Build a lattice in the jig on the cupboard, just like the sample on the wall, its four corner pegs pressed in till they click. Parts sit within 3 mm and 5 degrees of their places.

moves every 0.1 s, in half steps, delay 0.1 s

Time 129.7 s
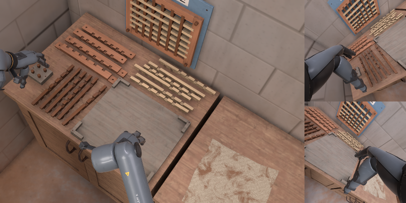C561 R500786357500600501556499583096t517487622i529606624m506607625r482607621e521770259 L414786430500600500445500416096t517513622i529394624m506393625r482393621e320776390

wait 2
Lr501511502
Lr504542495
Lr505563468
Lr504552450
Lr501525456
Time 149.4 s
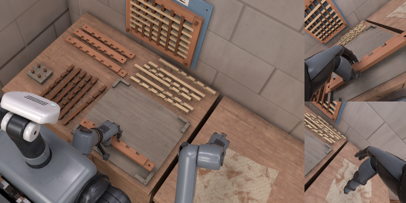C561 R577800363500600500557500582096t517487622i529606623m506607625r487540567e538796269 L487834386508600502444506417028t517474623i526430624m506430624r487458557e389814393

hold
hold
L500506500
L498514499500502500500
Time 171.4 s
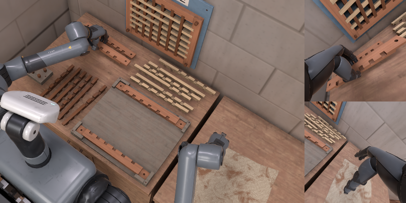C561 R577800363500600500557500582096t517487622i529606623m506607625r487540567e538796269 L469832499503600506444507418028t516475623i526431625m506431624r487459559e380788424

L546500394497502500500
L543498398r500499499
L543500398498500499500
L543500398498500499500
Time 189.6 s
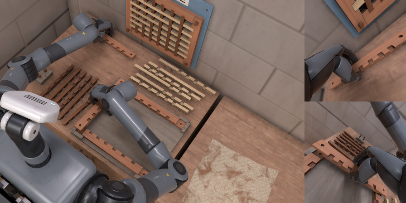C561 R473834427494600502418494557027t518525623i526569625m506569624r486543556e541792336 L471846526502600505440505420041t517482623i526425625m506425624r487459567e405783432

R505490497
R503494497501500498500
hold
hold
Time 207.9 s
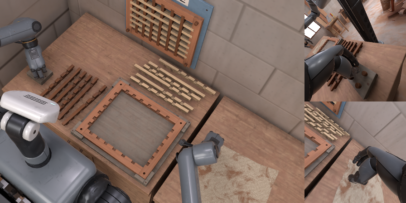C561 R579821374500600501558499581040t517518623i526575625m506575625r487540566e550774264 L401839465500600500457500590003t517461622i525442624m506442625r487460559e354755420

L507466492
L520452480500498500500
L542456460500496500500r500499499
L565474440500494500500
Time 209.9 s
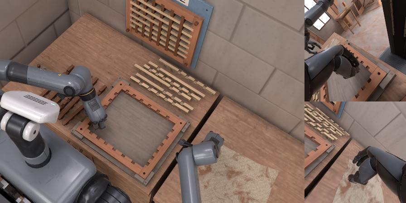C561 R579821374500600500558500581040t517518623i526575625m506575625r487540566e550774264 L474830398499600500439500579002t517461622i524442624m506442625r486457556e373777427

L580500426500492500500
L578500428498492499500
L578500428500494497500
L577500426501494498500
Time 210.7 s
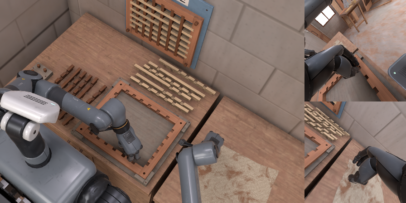C561 R579821374500600500558500581040t517518623i526575625m506575625r487540566e550774264 L508829366499600500431500572002t517461622i524442624m506442625r486457556e414795422

L565508440500494500500
L547516458500496500500
L525518480
L508510494500498497500t505469484m500521487
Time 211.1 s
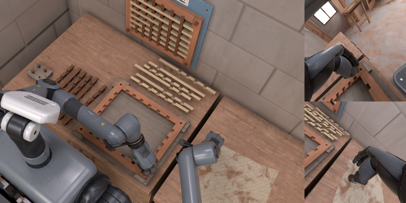C561 R580821374500600501558499581040t517518623i526575625m506575625r487540566e550774264 L519832356499600500429499571002t517461622i524442624m506442625r486457556e426798416

Lt505472486i499518492m500520488
Lt503478491i499514494m500516491
Lt503479491
R500500500 L502504501
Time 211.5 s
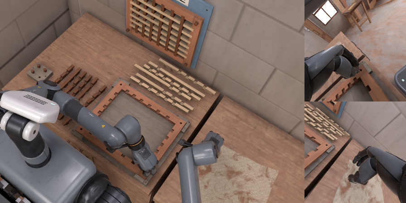C561 R579820374500600501558499581040t517518623i526575625m506575625r487540566e550774264 L519832356500600500429500570003t517462623i524442624m506442625r486457556e426798416

L502512501i499513495
L500516503
L500514503
L500512500
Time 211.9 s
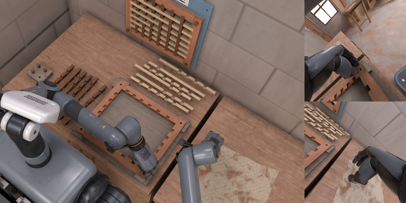C561 R579821374500600501558499581040t517518623i526575625m506575625r487540566e550774264 L519835356500600500429500570003t517462622i524442624m506442625r486457556e425799416

L500512500
L500512500t503477490i499514494
Lt503478491i499513495
hold
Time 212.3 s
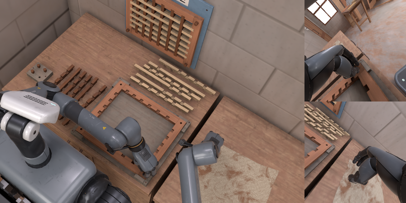C561 R579821374500600501558499581040t517518623i526575625m506575625r487540566e550774264 L519837356500600500429500570003t517462622i524442624m506442625r486457556e425799415

hold
L500506500
L500512500
L500514500
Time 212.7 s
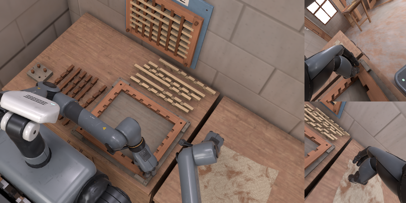C561 R579820374500600501558499581040t517518623i526575625m506575625r487540566e550774264 L519838356500600500429500570003t517462623i524442624m506443624r486457556e425800415

L499514502t504476490i499514495m500516491
L500520503500498503500t504473487i499515493m500518489
L500526503t505469484i499517492m500519488
L499528502t505468483i499518492m500520488
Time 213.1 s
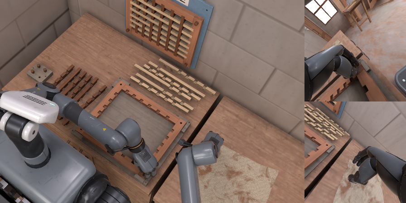C561 R579820374500600501558499581040t517518623i526575625m506575625r487540566e550774264 L519840356500600500428500570003t517462623i524443624m506443624r486457556e425800415

L499522502i499517492
Lt505465482i499516493m500517491
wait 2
L497514503t502481493i499508497m500509496
L497506503500502503500t500501500i500501500m500501500
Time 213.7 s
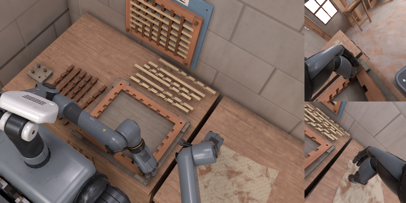C561 R579820374500600501558499581040t517518623i526575625m506575625r487540566e550774264 L519840356501600500428501570003t517462622i524444624m506443624r486457556e424800415

L499502502i500499500m500499500
L499500502t500502500i500499500m500499500
Lt500501500i500498500m500498500
Lt500502500i500498500m500498500
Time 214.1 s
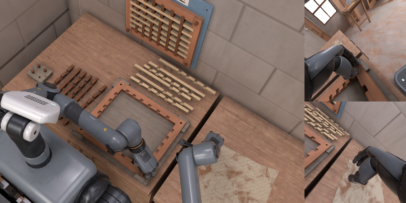C561 R579821374500600501558499581040t517518623i526575625m506575625r487540566e550774264 L519840356500600500429500570007t517465623i525441624m506441624r486457556e425800415

L499498502t500503499i500497499m500496499
L500492500t500503500i500497499
L500476500m500497499
L493464505m500499500r500500501
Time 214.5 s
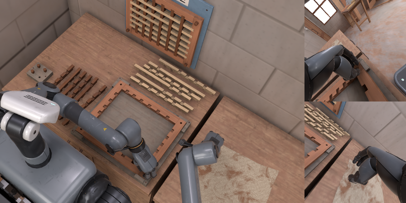C561 R579820374500600501558499581040t517518623i526575625m506575625r487540566e550774264 L519838356500600500429500570014t517468622i525438623m506437624r486457556e425799415

L469464526500496500500t500502501i500500501m500500501r500501505
L444472550500494500500i500499501m500500501
L426486568500494500500r500501505
L418496574500494500500r500501505
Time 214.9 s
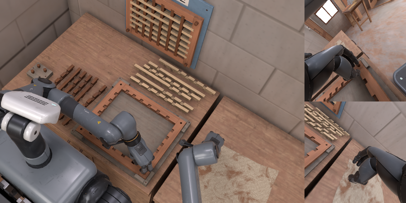C561 R580821374500600501558499581040t517518623i526575625m506575625r487540566e550774264 L511831363500600500427500568017t517470623i525437624m506436624r487458561e413797421

L416500576500494500500
L418500574502494501500r500501504
L419500573500494503500
L418502574499494502500
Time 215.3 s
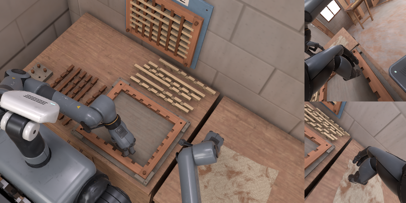C561 R579820374500600501558499581040t517518623i526575625m506575625r487540566e550774264 L493831380501600500424500564017t517470624i525436624m506436624r487459566e389790425

L418502574500494500500
L418502574502494501500
L418500574500494503500
L418500574499494502500
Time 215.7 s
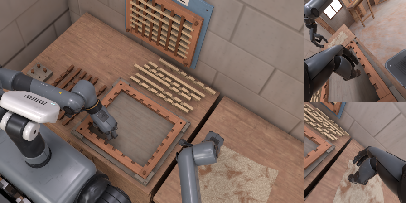C561 R579820374500600501558499581040t517518623i526575625m506575625r487540566e550774264 L475831396500600500421500561017t517470624i525436624m506436624r487460567e367775425

L419502575500492500500
L419502575500492500500
L418502574500494503500
L418500574500494503500
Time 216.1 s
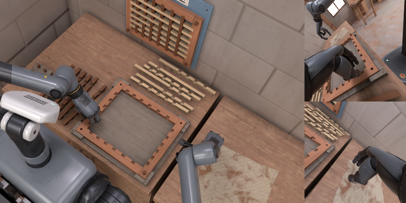C561 R579820374500600501558499581040t517518623i526575625m506575625r487540566e550774264 L458831412501600500418501557017t517470624i525436624m506436624r487460567e354753420

L419500575499494502500
L418502577499494502500
L418502574500494500500
L418500574500494500500
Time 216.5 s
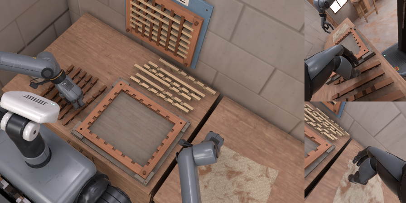C561 R579821374500600501558499581040t517518623i526575625m506575625r487540566e550774264 L440831428500600500415500553017t517470624i525436624m506436624r487460567e350735415

L418500574500492503500
L418500574500494503500
L418500574499494502500
L418500574500494500500
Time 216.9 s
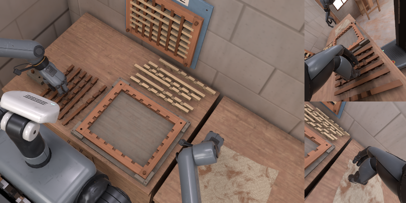C561 R579821374500600501558499581040t517518623i526575625m506575625r487540566e550774264 L422831444500600501413500549017t517470624i525436624m506436624r487460567e351727413

L418502574500494500500
L418502574499494502500
L419502573499494502500
L421502570502494501500
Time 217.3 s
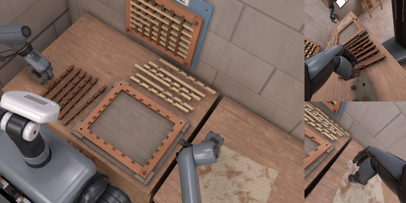C561 R579820374500600501558499581040t517518623i526575625m506575625r487540566e550774264 L404831460500600500410501544017t517470624i525436624m506436624r487460567e350731414

L440508554502494501500
L461514535
L481512516
hold
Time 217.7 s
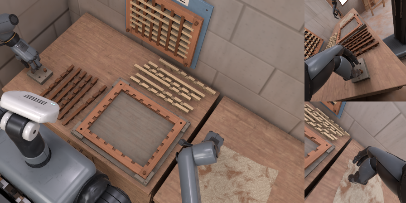C561 R579820374500600501558499581040t517518623i526575625m506575625r487540566e550774264 L393833470501600500409501542017t517470624i525436624m506436624r487460567e350737414

L500500500
hold
hold
hold
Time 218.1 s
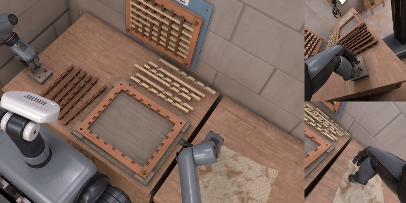C561 R579821374500600501558499581040t517518623i526575625m506575625r487540566e550774264 L393833470500600500409500542017t517470624i525436624m506436624r487460567e350737415

hold
L502498501
hold
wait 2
L500508500
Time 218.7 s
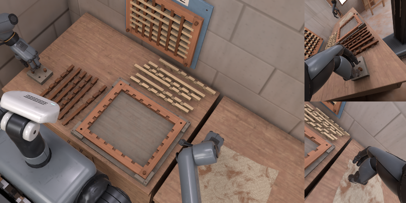C561 R579821374500600501558499581040t517518623i526575625m506575625r487540566e550774264 L393833470500600500409500542017t517470624i525436624m506436624r487460567e350737415

L500514500498500499500
L500520500
L500524500
L501520498
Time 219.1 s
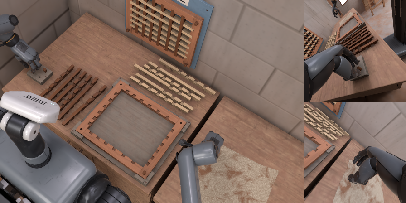C561 R579820374500600501558499581040t517518623i526575625m506575625r487540566e550774264 L393836470500600500409501542017t517470624i525436624m506436624r487460567e349741415

L501514498
L500508500
hold
L500502500
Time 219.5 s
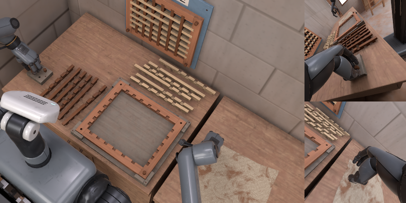C561 R579821374500600501558499581040t517518623i526575625m506575625r487540566e550774264 L393839470500600500409501542017t517470624i525436624m506436624r487460567e349743415

hold
L500500500
hold
Lt500497500i500501500m500502500
Lt500495500i500503500m500505500
hold
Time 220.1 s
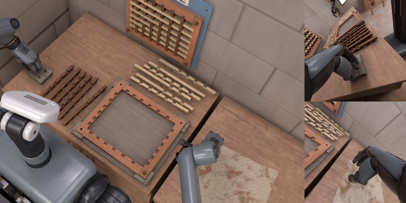C561 R579821374500600501558499581040t517518623i526575625m506575625r487540566e550774264 L393839470500600500409501542015t517469624i525437624m506437624r487460567e349743415

Lt500495500i500503500m500505500
Lt500496500i500503500m500505500
Lt500501500i500503500m500505500
Lt501493498m500503499
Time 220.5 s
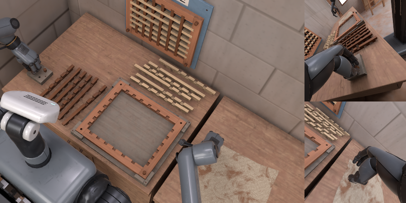C561 R579820374500600501558499581040t517518623i526575625m506575625r487540566e550774264 L393839470501600500409501542007t517465624i525440624m506443625r487460567e349743415

Lt503478491i499508497m500508495r500500497
Lt505465483i499514494m500514491
Lt505464481i499518492m500516491r500500497
Li498520491m500516491r500500497
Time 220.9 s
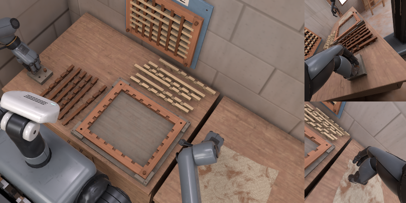C561 R579821374500600501558499581040t517518623i526575625m506575625r487540566e550774264 L393839470501600500409501542002t517460622i525439625m506444624r487460564e349743415

Lt504468483i498521491r500500497
Lm500517490r500500497
Lt503474487i499518492m500514492r500500497
L498498499t503478491i499516494m500512494
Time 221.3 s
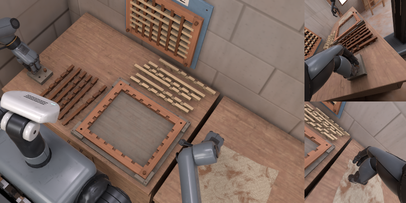C561 R579821374500600501558499581040t517518623i526575625m506575625r487540566e550774264 L393839470501600500409501542002t517460622i525439625m506444624r487459561e349743415

L498488499r500499497
L501474498t503478490
L517456493
L536448486r500499499
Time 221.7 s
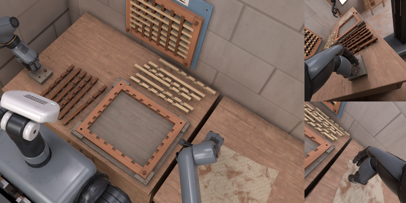C561 R579821374500600500558500581040t517518623i526575625m506575625r487540566e550774264 L393836470500600500409501541002t517460623i525439625m506444624r487459558e349738415

L563460475499498502500
L591480468
L602494464
L605498464
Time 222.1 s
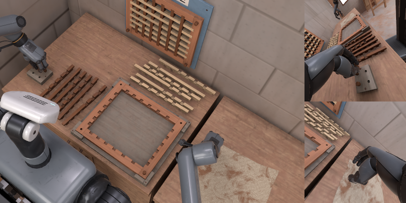C561 R579821374500600501558499581040t517518623i526575625m506575625r487540566e550774264 L409829465500600499409500541002t517460623i525439625m506445624r487458557e350735415

L604498463501498498500t503474488i499518493m500513493
L604498463t503471485i498520491m500515491
L605500461t504468482i498521490m500516490
L605500461498498499500e519548524
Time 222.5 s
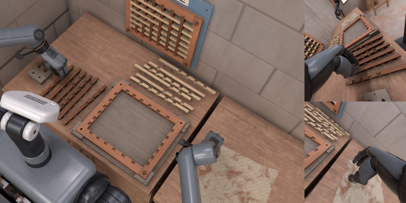C561 R579820374500600500558499581040t517518623i526575625m506575625r487540566e550774264 L431829457500600500408500540002t517460622i525440624m506445624r486458557e352743418

L604500463t504468483
L605498464501498498500
L604498463
L605498461501498498500
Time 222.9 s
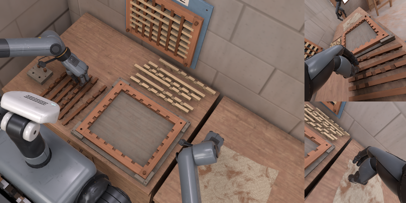C561 R579820374500600500558499581040t517518623i526575625m506575625r487540566e550774264 L454829449500600499408500539001t517460622i525440624m506445624r487458557e359755424

L605500461
L604500463
L602500464500498500500
L604500463e578544525
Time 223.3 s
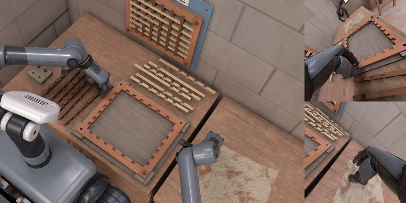C561 R579820374500600500558499581040t517518623i526575625m506575625r487540566e550774264 L476829441500600499407500538001t517460622i525440624m506445624r487458557e373768431

L604500463501498498500e584538522
L604500463501498498500
L604500463
L604500463501498498500
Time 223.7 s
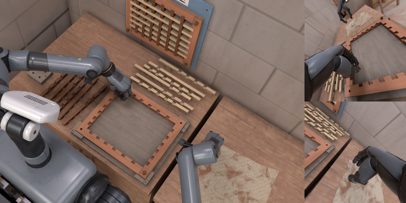C561 R579821374500600500558499581040t517518623i526575625m506575625r487540566e550774264 L499829433499600499407500537001t517460622i525440624m506445624r487458557e392775435

L602502464
L602502464501498498500
L602500464
L602500464500498500500
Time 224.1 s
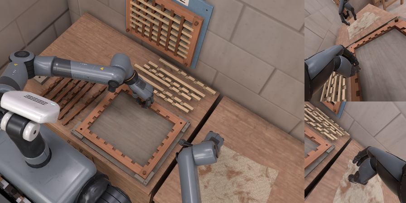C561 R579821374500600500558500581040t517518623i526575625m506575625r487540566e550774264 L522829425500600500407500536001t517460622i525440624m506445624r486458557e414780434

L602502464t504469484i498522491
L602502464501498498500
L602502464
L595504466500498497500
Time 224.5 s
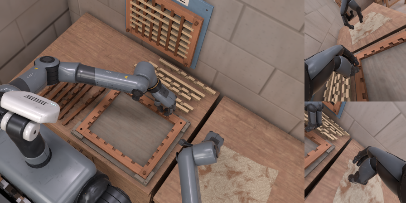C561 R579821374500600500558500581040t517518623i526575625m506575625r487540566e550774264 L544829417499600500406499535001t517460622i525440625m506445624r487458557e436779427

L572514475
L543522487501498498500
L518518497
hold
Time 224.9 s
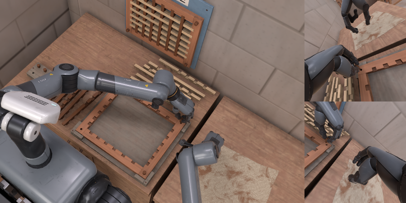C561 R580821374500600501558499581040t517518623i526575625m506575625r487540566e550774264 L558832411499600500406499534001t517460622i525440625m506445624r487458557e447778420

hold
hold
hold
hold
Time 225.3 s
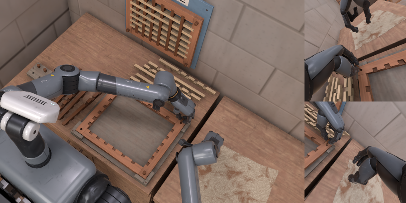C561 R579820374500600501558499581040t517518623i526575625m506575625r487540566e550774264 L558832412500600500406500534001t517460622i525440625m506445624r487458557e447778420

L499508502t504470484i498523489m500516491
L499514502497498500500
L497514500
L500512500500500500500
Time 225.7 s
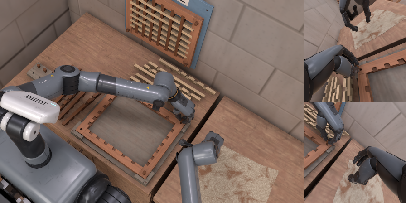C561 R579821374500600501558499581040t517518623i526575625m506575625r487540566e550774264 L558834412500600499406500533001t517460622i525440624m506445624r487458557e447779420

L500512500t504472487i498521491m500514492r500499499
L500512500t502479491i499517493m500511494e503498500
Lt502480492
Lt502477490i499518492
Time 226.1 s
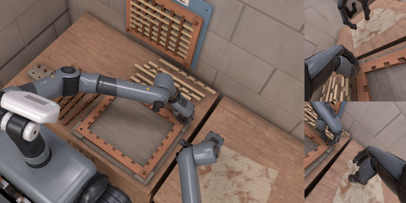C561 R579821374500600501558499581040t517518623i526575625m506575625r487540566e550774264 L558837412500600500406500533002t517461623i525440624m506445624r486457556e447779420

hold
hold
hold
hold
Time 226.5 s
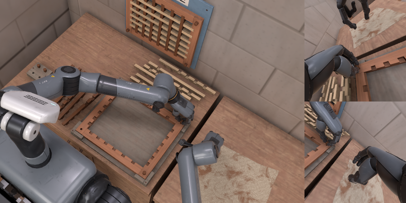C561 R579821374500600501558500581040t517518623i526575625m506575625r487540566e550774264 L558837412500600500406500533002t516461623i525441624m506445624r486457556e447779420

L498500499t503475489m500512494
hold
Lt504474488i499518492m500512493
Lt504473487
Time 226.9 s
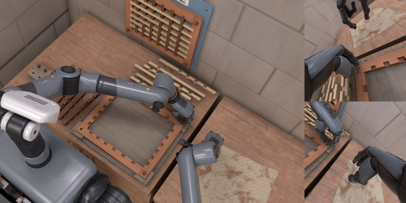C561 R579821374500600501558500581040t517518623i526575625m506575625r487540566e550774264 L558837412500600500406500533002t516461623i525440624m506445624r486457556e447779420

Li498519492m500513493
Lt504471486i498520491
L498506496
L498510496t504470485m500514492
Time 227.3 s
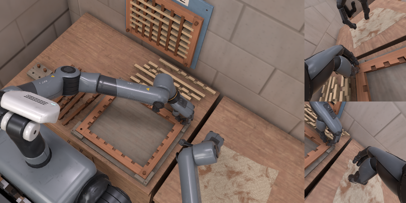C561 R579821374500600501558500581040t517518623i526575625m506575625r487540566e550774264 L558837412500600500406500533002t516461623i525440624m506445624r486457556e447779420

L497514497t505468484i498521490m500515492
L497516497i498522490
L497522497
L498528499
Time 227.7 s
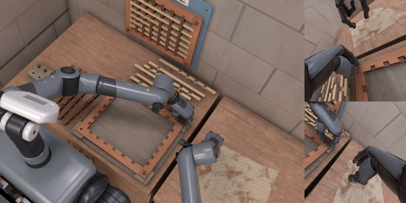C561 R579820374500600501558499581040t517518623i526575625m506575625r487540566e550774264 L558838412501600500406501533001t516461623i525441624m506445624r486457556e447780419

L498532499t506466481i499518493m500515491
R504502501 L497534497
hold
hold
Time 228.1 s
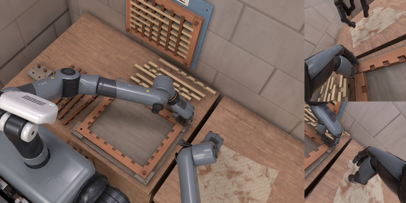C561 R579820374500600501558499581040t517518623i526575625m506575625r487540566e550774264 L558839412501600500406501533000t517458621i525438625m506450621r486457556e447780419

R504502501 L498526499
hold
Lt504477489i499516494m500508496
L500518500t501492497i500506498m500503499
L500510500t500501500i500499500m500499500
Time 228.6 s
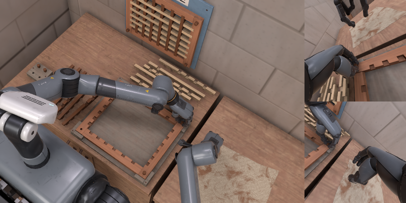C561 R579820374500600501558499581040t517518623i526575625m506575625r487540566e550774264 L557839412501600500406501533000t517458621i525437625m506450621r486457556e447781419

L501506498m500498500
L501502498t500502500i500499500m500497500
R499500502 L498500499t500501500i500498500m500496501
L498496499t500505500i500496500m500491502r500501502
